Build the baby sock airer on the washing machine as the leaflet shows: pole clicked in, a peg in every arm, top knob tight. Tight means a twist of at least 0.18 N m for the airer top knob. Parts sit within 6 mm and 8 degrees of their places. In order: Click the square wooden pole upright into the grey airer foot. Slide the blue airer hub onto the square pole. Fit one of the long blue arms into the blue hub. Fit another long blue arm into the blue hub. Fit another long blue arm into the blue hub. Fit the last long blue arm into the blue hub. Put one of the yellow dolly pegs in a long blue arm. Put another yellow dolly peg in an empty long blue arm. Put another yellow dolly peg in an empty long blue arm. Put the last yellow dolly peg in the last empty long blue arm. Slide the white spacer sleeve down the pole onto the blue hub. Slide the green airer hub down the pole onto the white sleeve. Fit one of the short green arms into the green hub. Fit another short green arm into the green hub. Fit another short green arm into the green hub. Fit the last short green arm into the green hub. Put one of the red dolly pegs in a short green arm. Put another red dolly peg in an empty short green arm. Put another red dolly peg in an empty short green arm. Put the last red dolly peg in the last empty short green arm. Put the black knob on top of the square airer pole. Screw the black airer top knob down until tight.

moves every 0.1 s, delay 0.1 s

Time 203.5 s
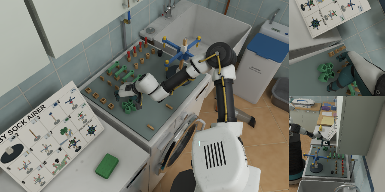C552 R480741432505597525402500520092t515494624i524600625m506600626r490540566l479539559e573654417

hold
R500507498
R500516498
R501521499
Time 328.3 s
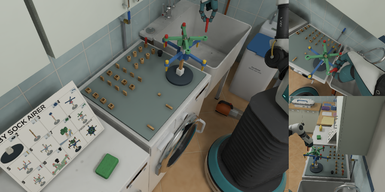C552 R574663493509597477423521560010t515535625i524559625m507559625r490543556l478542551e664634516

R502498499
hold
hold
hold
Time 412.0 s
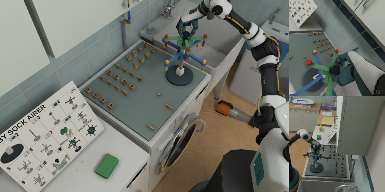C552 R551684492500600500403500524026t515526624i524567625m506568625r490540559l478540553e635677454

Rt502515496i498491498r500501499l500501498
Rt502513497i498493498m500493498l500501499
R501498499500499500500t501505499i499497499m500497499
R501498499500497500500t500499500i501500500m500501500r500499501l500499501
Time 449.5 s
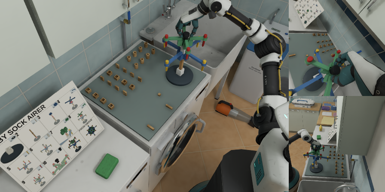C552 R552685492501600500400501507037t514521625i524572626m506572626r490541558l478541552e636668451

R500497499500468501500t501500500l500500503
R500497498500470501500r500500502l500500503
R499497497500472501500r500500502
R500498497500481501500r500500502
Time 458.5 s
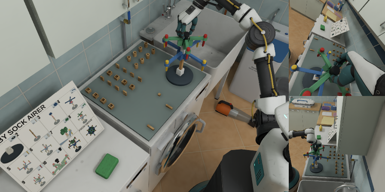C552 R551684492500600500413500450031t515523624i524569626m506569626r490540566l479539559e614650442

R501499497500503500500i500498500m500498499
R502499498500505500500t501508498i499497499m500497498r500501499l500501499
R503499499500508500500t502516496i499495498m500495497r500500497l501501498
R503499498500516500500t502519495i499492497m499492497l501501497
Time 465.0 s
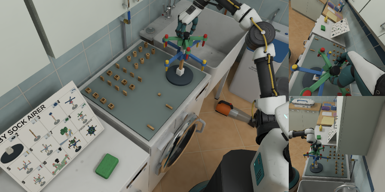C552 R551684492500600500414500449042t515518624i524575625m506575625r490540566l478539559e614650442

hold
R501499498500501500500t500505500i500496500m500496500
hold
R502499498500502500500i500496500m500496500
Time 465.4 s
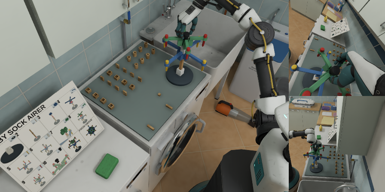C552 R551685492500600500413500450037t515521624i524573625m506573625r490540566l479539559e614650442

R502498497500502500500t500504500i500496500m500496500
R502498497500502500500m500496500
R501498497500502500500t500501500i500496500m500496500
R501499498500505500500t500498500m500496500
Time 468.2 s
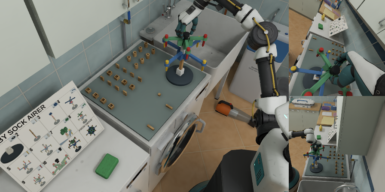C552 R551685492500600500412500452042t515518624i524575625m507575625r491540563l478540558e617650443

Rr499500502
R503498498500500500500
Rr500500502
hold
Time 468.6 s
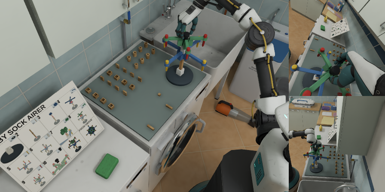C552 R551684492500600500414500450042t515518624i524575625m507575625r490540565l479539559e614650442

Rt500503500i500498500m499497500
R502499497t500505500i500495500m499495500
R502499497500501500500t500505500m500495500
Rt500505500i500495500m500495500
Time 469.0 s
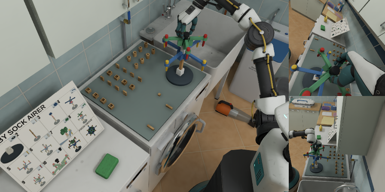C552 R551685492500600500414500450035t515522624i524571625m506572625r490540566l479540559e613650442

R502499497500502500500t500504500i500495500m500495500
R502498497500502500500t500499500i500495500m500495500
R501498497500502500500t500501500i499500500m500499500
R501499498500504500500t501509498i499498499m500497498r500501499l500500499
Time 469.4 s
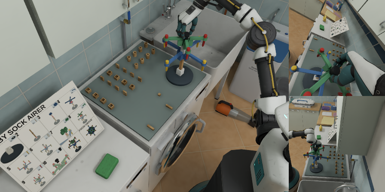C552 R551685492500600500412500452030t515522625i524567626m506567626r490540566l479540559e615650443

R502499498501506500500t502517496i499495498m500495497r500500497l500500497
R503499498500514500500t502519495i499492498m500493497
R503499498500523500500r500500497l501500497
R502499498500529500500m500492498r500500497
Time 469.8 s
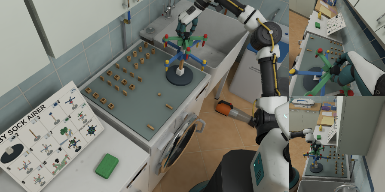C552 R552685492501600499406501465027t515526624i524567625m506567625r491540563l479540557e621651444

R501499498501531500500r500500497l501501498
R501499498501532500500i499491498m499491497r500500497l500500498
R501499498501533500500
R500498498500526500500r499501497l500500498
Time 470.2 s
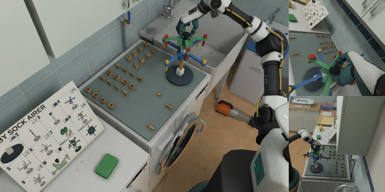C552 R552685492500600500400500507026t514526624i524567625m506568625r491540560l479540554e635667450

R500498498500513500500
hold
Rt503516496r500501499l500501499
hold
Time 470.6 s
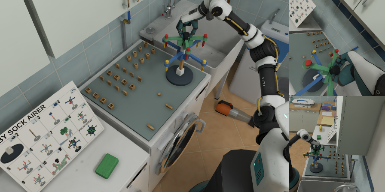C552 R551685492500600500403500524026t514526624i524567625m506567625r490541557l479540552e634679454

hold
Rr500501499l500501499
R501497499
hold
hold
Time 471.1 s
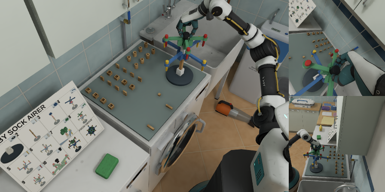C552 R551685492500600500403500524026t515526624i524567625m506567625r490542556l478542551e635678454

R501497498500498500500t502515496i499492498m500493498r500501500
R501497498500496500500t501507499i499497499m500497499
R501498498501492500500t500499500i500501500m500501500r500499500
R502498498500486500500t500498500i500503500m500503500r500499500
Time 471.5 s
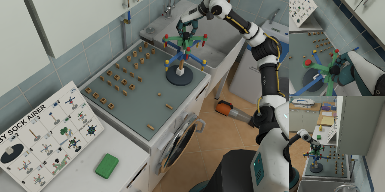C552 R551685492500600499402501521027t515525624i524567625m506567625r490543556l478542551e635676453

R502499499500478500500t499496500i500504500m500505500
R502498499500471500500t499494500i500507500m500506500r500499502l500499501
R501498499500467500500t500496500m500505500r500499506l501498505
R500497498500468501500t500498500i500503500m501503500r500499505l500499504
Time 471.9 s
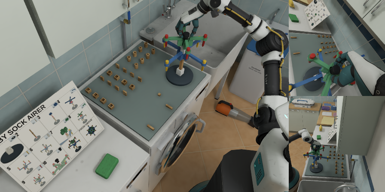C552 R552685492501600500400501494037t515521624i524572625m506572625r490541557l478542551e634663449

R499497497500470501500m501501500l501498504
R499498497500474501500r500500502l501498503
R499498497500484501500l501499503
Rr500500502l500500502
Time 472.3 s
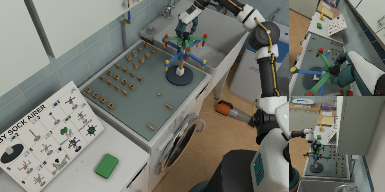C552 R551684492501600500411501454042t515519624i524575625m507575625r490540562l479539557e616650443

R503498498r500500502
Rl500500501
Rr500500502l500500501
hold
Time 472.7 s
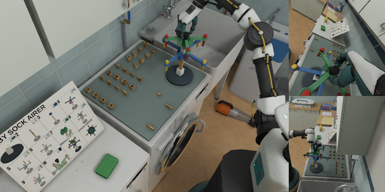C552 R551684492500600500414500449042t515519624i524575625m507575625r491540565l479539559e613650442

hold
R502499497
hold
hold
hold
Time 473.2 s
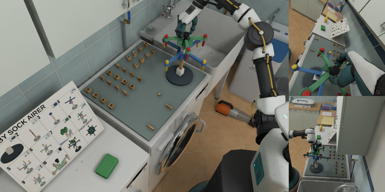C552 R551684492500600500414500449042t515519624i524575625m507575625r491540566l479539559e613650442

R501499497500501500500t500503500i500497500m500498500
Rt500505500i500495500m500495500
R502499497500502501500t500505500i500495500m500495500
Rt500504500i500495500m500495500
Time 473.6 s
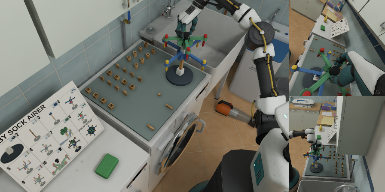C552 R551685492500600500413500450035t515522624i524571625m507572625r491540566l479539559e614650442

R502499498500502500500t500499500i500495500m500495500
R501499498501503500500t500499500i500495500m500495500
R501499498501505500500t500501500i500499500m500499500
R503499498500508500500t501508499i499498499m500498499r500500499
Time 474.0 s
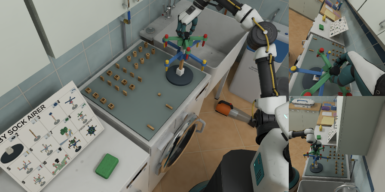C552 R551685492500600500412500453030t515522625i524566626m507567626r491540566l479539559e616650443

R503499499500516499500t501515497i499495499m499495498r500500497l501501498
R503499498500525500500t502518496i499492498m499492497
R502499498500530500500t502516496m500491497r500500497l501500497
R501499498500531500500t502516496i498489497m500489496r499500497l500500498
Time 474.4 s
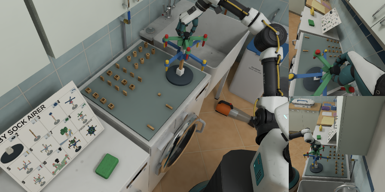C552 R552685492500600500403500478027t514526624i524567626m506568625r491540563l479540557e628655446

R501499499501533500500l500500498
R501499498501532500500r500500497l500500498
R500498498501521500500t503516496l500501498
R501498499500509500500r500501497l500501498
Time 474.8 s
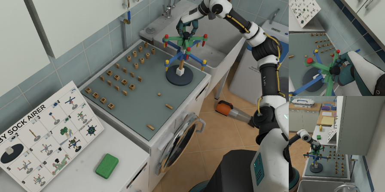C552 R551685491500600500402500520026t514526624i524566625m506568625r490540560l479540555e635676453

hold
Rr500501498l500501498
hold
hold
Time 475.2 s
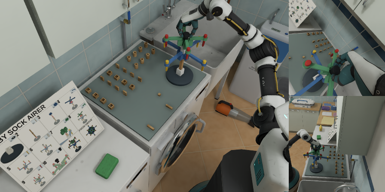C552 R551685492500600500403500524026t514526624i524566625m506567625r490541557l478541552e634680454

R501498498500499500500t502513497i499493498m500493498r500501499
R501498498500496500500t501504499i500498499m500497499r500501500
R502498499500491500500t500499500i500501500m500501500r500500501
R502499498500486500500t500497500i500503500m500503500
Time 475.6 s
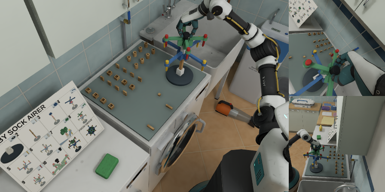C552 R551685492500600500402500520028t515525624i524567625m506568626r490542557l478541552e635678454

R502499498500478500500t499495500i500504500m500505500r500499500
R501499498500471500500t500493500i499507500m500507500r500498503l500499504
R501497499500468500500t500496500i499507500r500498503l500499503
R500497498500468501500i500503500m500502500r500500506l501497504
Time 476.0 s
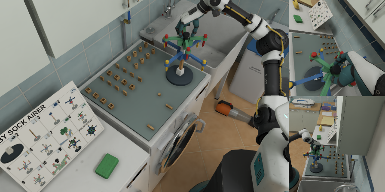C552 R552685492501600500401501488041t515519624i524574626m506575626r491540559l478541554e634664449

R499497498500469501500m500499500r500500504l501498503
R499498498500473501500i500499500l501499503
R499498498501484501500i500499500r499500502
hold
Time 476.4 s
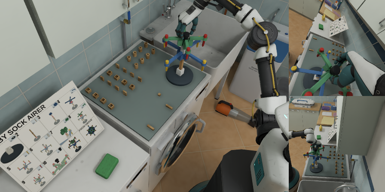C552 R551685492501600500413500451042t515518624i524576626m506575626r491540564l479538558e617650443

R503498497r500500502l500500501
hold
Rt500503500i500497500m500497500l500501501
Rt500505500i500495500m500494500
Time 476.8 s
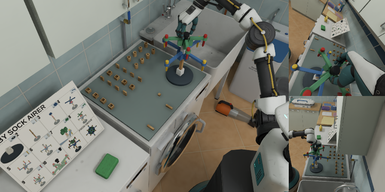C552 R552685492500600500414500449041t515519624i524575626m506575626r490540566l479538559e614650442

R501498497500501500500t500505500i500494500
R502498497500502500500t500505500i500494500m500494500
R502498497500502500500t500504500i500494500m500494500
R502499498500502500500t500499500i500494500m500497500
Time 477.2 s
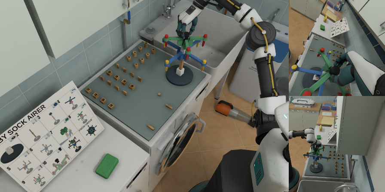C552 R551685492500600500413500451030t515524625i524568626m506568626r490540566l479539559e615650442

R502499498500503500500t501503500i500498500m500498499
R502499498500504500500t501511498i499497499m500495498r500501498l500500499
R503499498500506500500t502517496i498494498m500492497r500500497l500500497
R503499498500514500500t502519495i498492497m500491496
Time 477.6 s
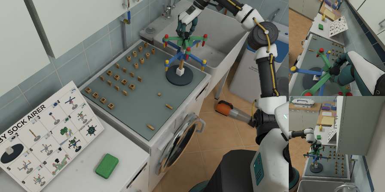C552 R551685492500600500411500455028t514524625i524566626m506567626r490540565l479539559e617650443

R503500498500523500500t503517495r500500497l501501497
R502499498500529500500r500500497
R502499498500531500500i499491498m499490497r500500497l501501498
R501499498500533500500t503515496m499489496r500500497l500500498
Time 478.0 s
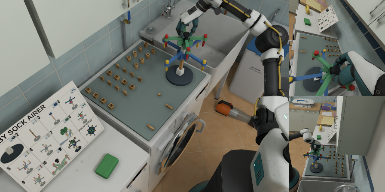C552 R552685492500600499401500485026t514527624i524567625m506568625r491540561l479540555e631657447

R501499498501534500500
R501498498501526500500i499490497r500501497l500500498
hold
R501498498
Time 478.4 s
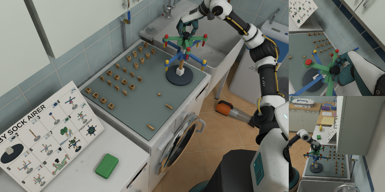C552 R552685492499600500403499523026t515526624i524567625m506567625r491540558l479540553e634680454

Rm500490497r499501499l500501499
hold
Rt501510498i499494499m500494498
R502498498500498500500t500502500i500499500m500498500r501500500l500499500
R502498498500495500500t500499500i500501500m500501500
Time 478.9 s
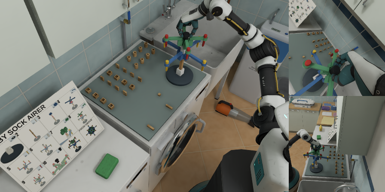C552 R551685492500600500403500524026t515526624i524567625m506567625r490541557l478541552e634680454

R502499498500491500500t500497500i500503500m500503500
R502499498500485500500t500494500i500507500m500506500r500499501l501500501
R502499499500476500500t500494500i499507499m500506499r499500504l500500503
R501498499500470500500t500496500i499504500r499499504l500499503
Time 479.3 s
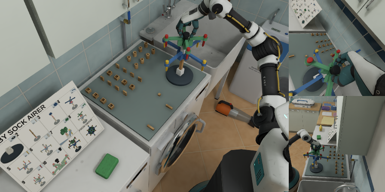C552 R552685491500600500401500512034t515522624i525571626m506572626r491541557l478540552e636674453

R500497498500468500500r499499506l500499506
R499497498500469501500m501500500
R500498498500470501500r500501503
R500498498500475501500r500500502
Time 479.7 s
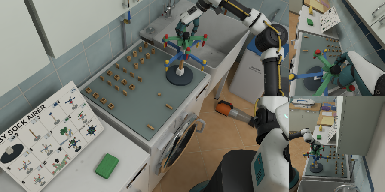C552 R552685492501600500404501470042t515519624i524575626m506576625r490540564l478539558e627654445

R499498497500486501500r500500502
Rl501500501
R503498497
hold
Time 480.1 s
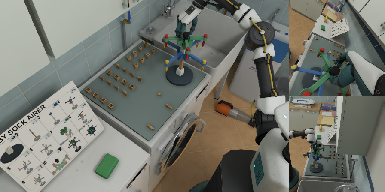C552 R551685492500600500414500449042t515518624i524575626m507575625r490540566l479539559e614650442

hold
hold
R500499498t500505500i500494500m500496500
R501499498500501500500
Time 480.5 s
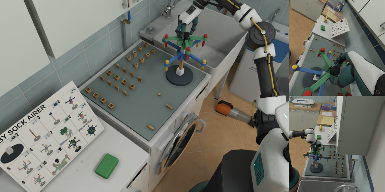C552 R552685492500600500414500450042t515518624i524575626m507575625r490540566l479539560e614650442

R501499498t500505500i500494500m500496500
R502499498500502500500t500504500i500494500m500496500
R501498498500502500500t500504500i500494500m500496500
R501498497500503500500t500499500i500499499m500496500
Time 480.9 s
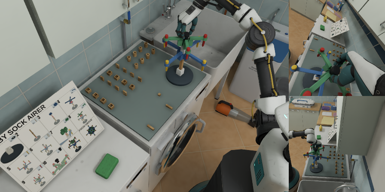C552 R551685492500600500413500451031t515524624i524568626m507570625r490540566l479539560e615650443

R502499498501505500500m500496500
R503499498501508500500m500495500
R503499498500516500500t501508499i499495500m500499500r500500499l500500499
R503499498500525500500t502514497i499492499m499495498r500500497l500500497
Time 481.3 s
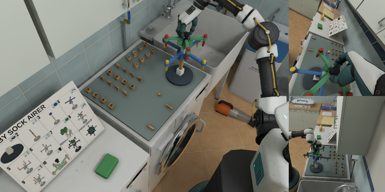C552 R551685492500600500410500457030t514522624i524568625m507567626r490540566l479539560e619651443

R503500499500530500500t502519495i499490497m499492496
R502500499500531500500t502517496m499491496r500500497l501500497
R501499499500533500500t502515496i498489497r500500497
R500499498501532500500m500490497r500500497l501500498
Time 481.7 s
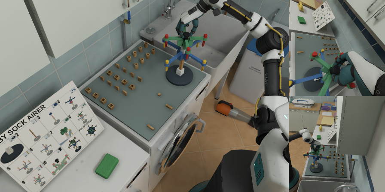C552 R552685492500600499400500493026t514526624i524567625m506568625r490540563l479540557e634663449

R500498498501522500500r500500497l500500498
Rm500491497l500500498
Rr500501497l500500498
hold
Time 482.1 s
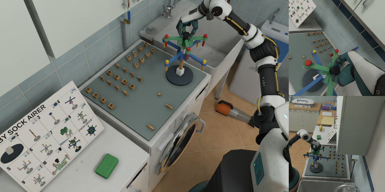C552 R551685492500600500403500524026t514525624i524566625m506567625r490540560l479540554e634679454

Rl500501498
hold
Rt502512497i499492498m500494498r500501499
R501498499500499500500t501504499i500497499m500498499r500501500l500500501
R501498499500496500500t500499500i500501500m500501500r500500501l500499501
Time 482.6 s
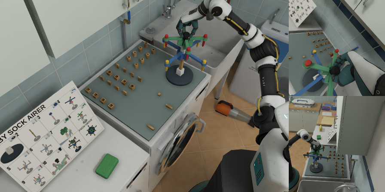C552 R551685492500600500403500524027t514525624i524566625m506567625r490541557l478541551e634679454

R502498498500491500500t500497500i500503500m500503500
R502499498500486500500t500495500i500505500m500505500r500499500
R502499499500478500500t500494500i500508500m500507500r500500502l500500503
R502498499500472500500t500497500m500505500r500500502
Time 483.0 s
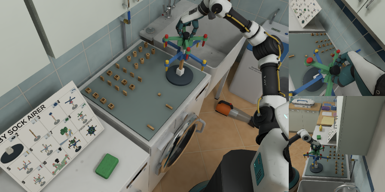C552 R552685492501600500401501512034t514522624i524570625m506571625r490541558l478540553e636673452

R501497498500469501500i500503500m500502500r500500506
R499497498500469501500t501500500l501500502
R499498498500470501500i500499500r500500504
R499497497500474501500l500500502
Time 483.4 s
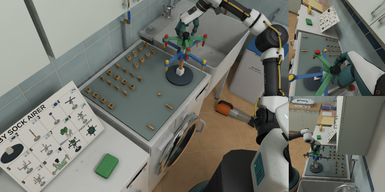C552 R552685492501600500404501472042t514519624i524576625m506575625r490540563l478540556e627654445

R500498497500484501500r500500502l500500502
hold
Rl500500501
Rl500500501
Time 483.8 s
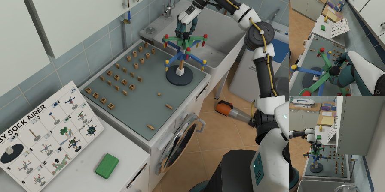C552 R551685492500600500414500449042t515519624i524575625m506575625r490540566l478540558e614650442

hold
hold
Rt500504500i500495500m500495500
R501498498501501500500
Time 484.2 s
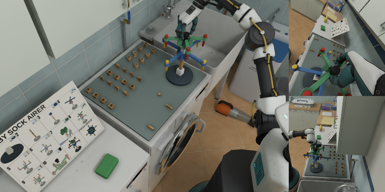C552 R551685492500600500414500449042t515519624i524575625m506575625r490540566l478540559e614650442

R501498498501502500500t500504500i500494500m500495500
R501498497500502500500t500503500i500494500m500495500
R501499497500502500500t500503500i500494500m500495500
R502499498500502500500t500500501i500497500m500495500
